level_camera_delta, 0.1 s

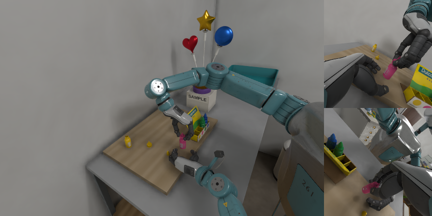R 52 442 512, -1 100 -2, 87 0 -49, 16, tips 16 31 124, 24 61 125, 7 61 125. L 55 509 484, 7 33 94, 100 0 -8, 52, tips 15 -14 124, 21 -80 125, 4 -80 125. Base. Camera 555, -4 51 86, 100 7 0

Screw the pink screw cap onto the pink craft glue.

R504508481500452500485t501512497i499496499m500493497 L500500500500500500501t500500500i500500500m500500500 B500500500
